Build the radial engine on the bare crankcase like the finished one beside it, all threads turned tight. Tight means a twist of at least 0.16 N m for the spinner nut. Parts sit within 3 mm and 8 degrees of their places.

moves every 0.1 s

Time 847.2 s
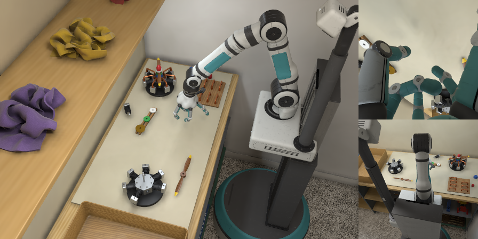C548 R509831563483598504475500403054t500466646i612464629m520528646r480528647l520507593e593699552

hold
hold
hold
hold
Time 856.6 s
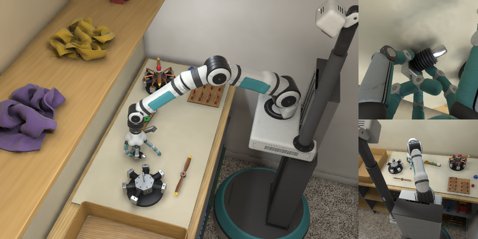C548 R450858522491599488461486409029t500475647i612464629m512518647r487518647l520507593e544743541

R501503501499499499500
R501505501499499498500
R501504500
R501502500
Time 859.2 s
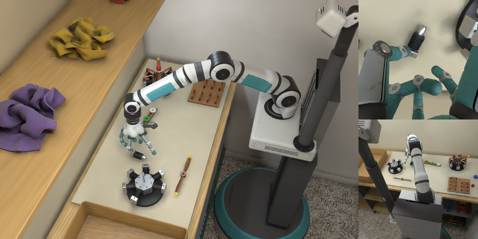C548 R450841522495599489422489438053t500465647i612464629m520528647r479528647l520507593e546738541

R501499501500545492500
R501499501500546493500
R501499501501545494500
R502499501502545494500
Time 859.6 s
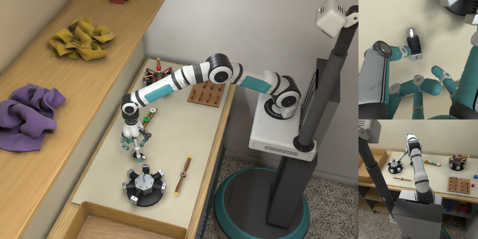C548 R450841522499600492400499501053t500465647i612464629m520528647r479528647l520507593e545741540

R502499501502546494500
R501498502502546494500
R501498502503545495500
R502499501504545495500
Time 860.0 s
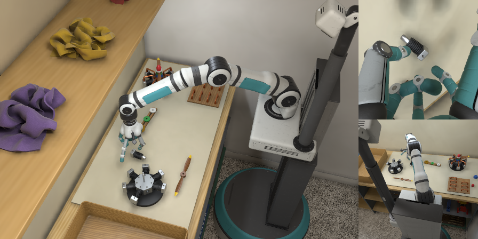C548 R450841523504600495429506570053t500465647i612464629m520528647r479528647l520507593e544743540

R501499500504546495500
R501499501504546496500
R502499502505545496500
R501500501505545496500
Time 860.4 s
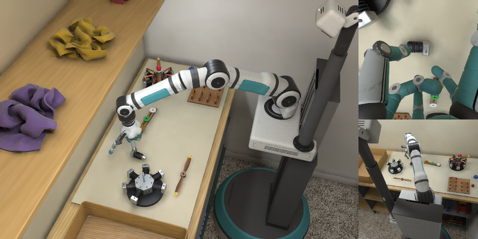C548 R451841523508600498482504598053t500465647i612464629m520528647r479528647l520507593e542747539

R501507501505542497500
R502514501505537498500
R501515501504527499500
R501514501503517499500
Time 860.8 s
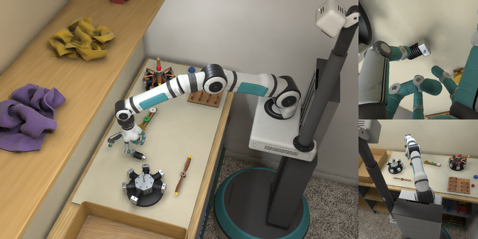C548 R450847523511599500538496592053t500465647i612464629m520528647r479528647l520507593e540752538

R502508501501508500500
R502502500500502500500
hold
hold
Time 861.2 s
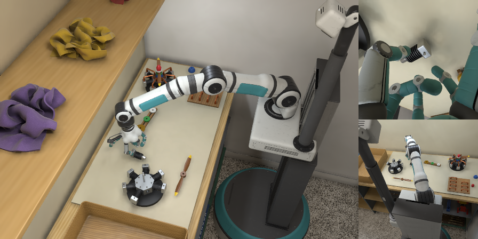C548 R451849523512599500542495591053t500465647i612464629m520528647r479528647l520507593e539754538

R501508501
R501517501
R502520501
R502517501
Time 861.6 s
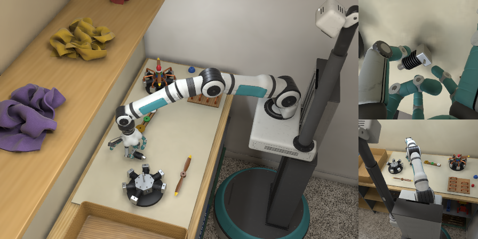C548 R451856523512599500542495591053t500465647i612464629m520528647r479528647l520507593e538757538

R502512501
R501509501
R501506501
R501503501
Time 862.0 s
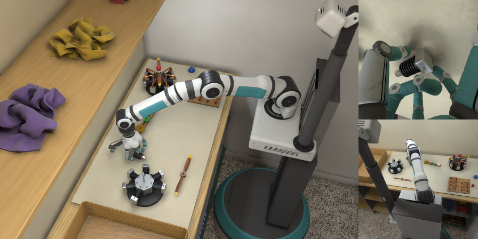C548 R451860523512599500542495591053t500465647i612464629m520528647r479528647l520507593e538760538

hold
R502499501
hold
hold
R501499500t500510500m495493500r505493500
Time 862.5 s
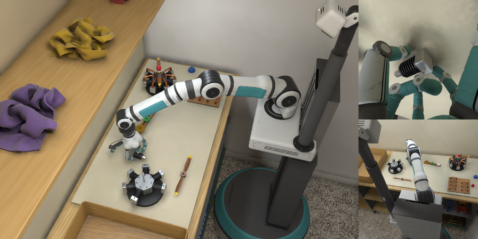C548 R451860524512599500542495591053t500465647i612464629m520528647r479528647l520507593e538760538

Rt500512500m496494501r505494501
Rm496493501r505493501
Rm496494499r504494499
Rt500504499m497495499
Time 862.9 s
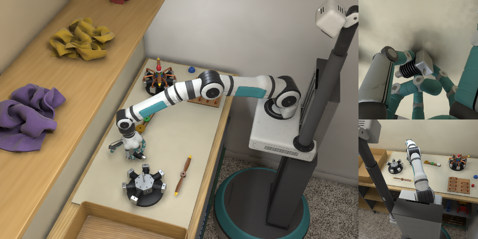C548 R451860523511599500542495591037t500476647i612464629m516523648r484522648l520507593e538760538

Rt500505499m495493498r504495498
Rt500507498m494491497r505493497
Rt500508497m493489496r507491496
Rt500509496m493488495r506489496
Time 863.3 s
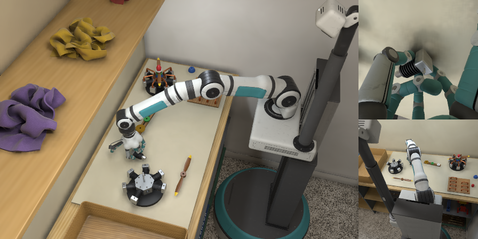C548 R451860523511599500542495591032t500476648i612464629m513520648r487520647l520507593e538760538

Rt500510494m494487493r505489495
Rt500511493m496488494r504489495
hold
R502498501
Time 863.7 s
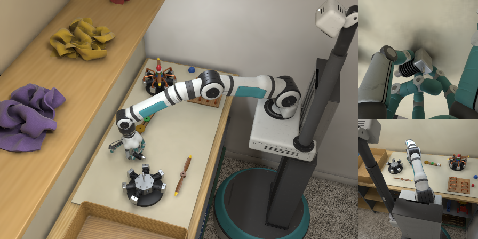C548 R451860523512599500541495591029t500475647i612464629m512517647r489517646l520507593e537760538

R502492501
R501484501
R501471500
R503461498500498500500
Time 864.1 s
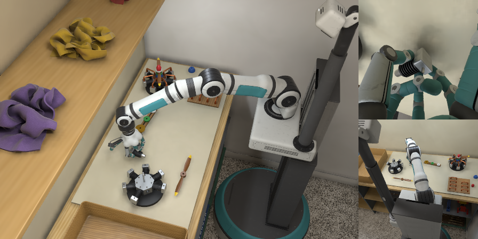C548 R451854523511599500542495591029t500475647i612464629m512517647r489517646l520507593e539756538

R505454491499491501500
R508451482499482501500
R511450470499471502500
R514452460498463502500
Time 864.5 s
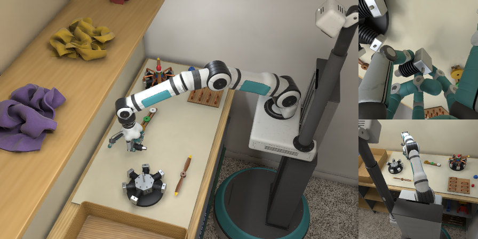C548 R453837518510600501523497597029t500475647i612464629m512517647r489517646l520507593e544744535

R517457454498458502500
R517464453498455502500
R517475452499454502500
R518487453500454502500
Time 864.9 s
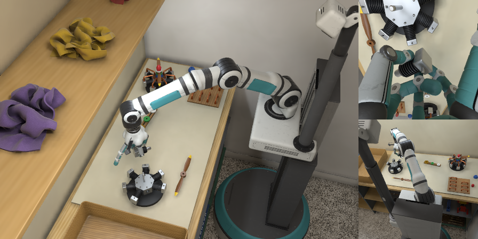C548 R460819495504600504452499588029t500475647i612464629m512517647r489517646l520507593e552735526

R518495453500455501500
R517498452501455501500
R517503452502454501500
R518507453502454500500
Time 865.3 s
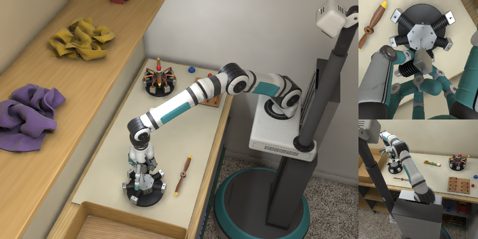C548 R467819474498600507407496537029t500474647i612464629m512517647r489517646l520507593e557734516

R518518453502455500500
R516530455503457500500
R514540462503464500500
R511544471502472500500
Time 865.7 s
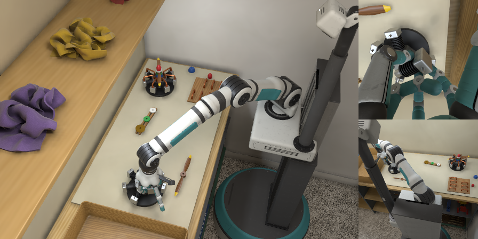C548 R474831455494599509403496475029t500474647i612464629m512517647r489517646l520507593e558741506

R508544483501482500500
R505539492500492500500
R503528498500498500500
R501517501
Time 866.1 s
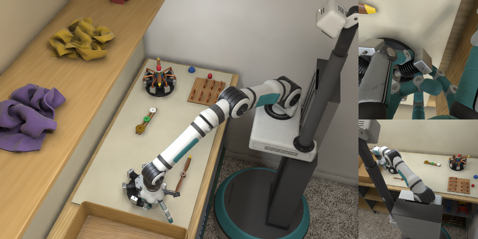C548 R476849449493599510409497459029t500474647i612464629m512517647r489517646l520507593e557749501

R501507501
hold
hold
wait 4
R501498502
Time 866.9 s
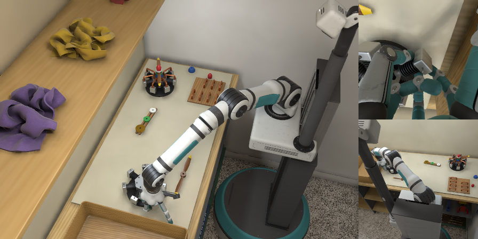C548 R475851449493599509409497459029t500474647i612464629m512517647r489517646l520507593e556751501

hold
hold
hold
R501498502501500501500
R499498503501500502500
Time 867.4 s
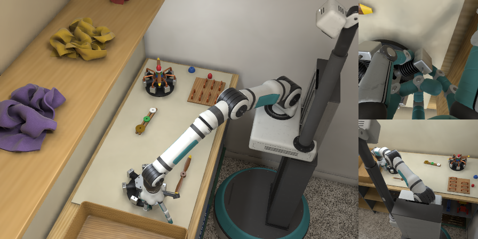C548 R475851450492599510409497459029t500474647i612464629m512517647r489517646l520507593e556750501

R499498505501500502500
R499498507
R498498508
R497498509
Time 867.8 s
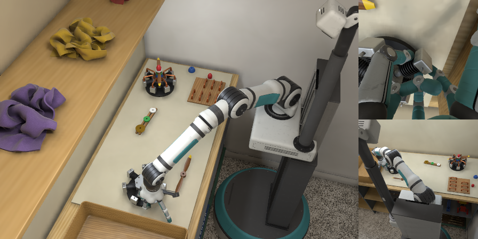C548 R474851452491599511409496459029t500474647i612464629m512517647r489517646l520507593e556749502

R498498509
R498498508
R498498507
R499498506
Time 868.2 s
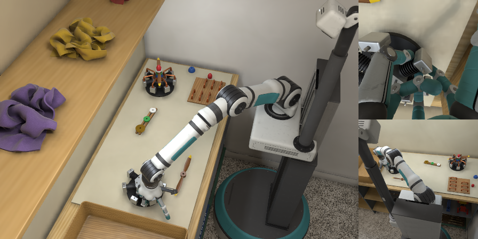C548 R472851455491599511409496459029t500474647i612464629m512517647r489517646l520507593e555749503

R500498504
R501499503
R501499502
hold
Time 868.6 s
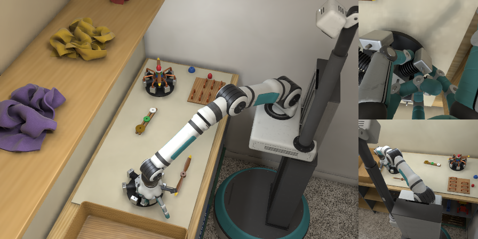C548 R472851457491599511409496459029t500474647i612464629m512517647r489517646l520507593e555748504

hold
hold
Rt500488499m504506499r496506499
Rt500488498
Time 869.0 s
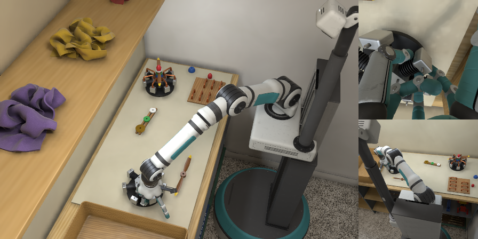C548 R472851457491599511409496459033t500470646i612464629m513518646r488518645l520507593e555748504

Rt500490497
Rt500495500m506508501r494507500
Rt500501502m504505501r495506501
Rt500504502r496504501
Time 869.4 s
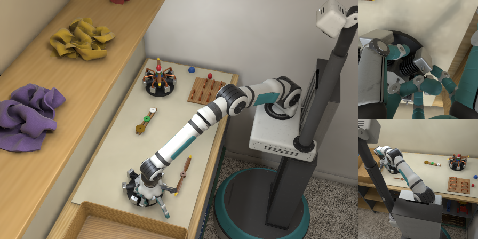C548 R472851457491599511409496459051t500463646i612464629m519526646r482526645l520507593e555748504

hold
Rr499501501
Rr498501502
Rr498501502
Rr498501502
Rr498501502
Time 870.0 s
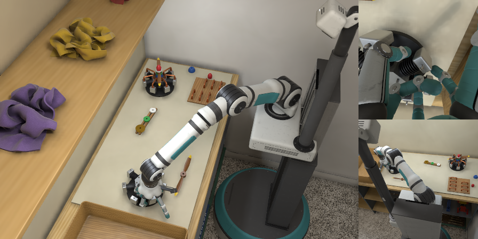C548 R472850457491599511409496459049t500467646i612464629m519526646r481526648l520507593e555748504

hold
Rr498501500
R501497501r498501499
R501490501r497502498
R501478503500499500500r497503498
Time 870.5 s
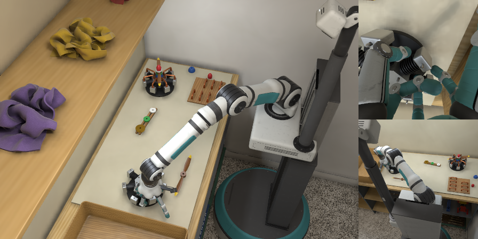C548 R472849457491599511409496459050t500467646i612464629m519526646r480527647l520507593e555748504

R501464507500496499500r500500499
R499454516500490499500r502499500
R496451532501482498500
R494456546501474496500
